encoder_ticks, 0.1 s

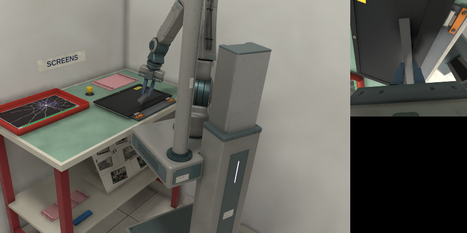R joints 40 17 42 137 2 28 42, 400 38 71, 5 21 -98, -68 -71 -18, 19. Torso joints 460. Base. Camera -849 685 669, 75 -49 -45, -51 -86 8
2501,2238,2527,3607,2073,2362,2530,19,460,0,0,2048

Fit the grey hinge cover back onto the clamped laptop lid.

2431,2202,2464,3633,2043,2362,2668,0,460,0,0,2048
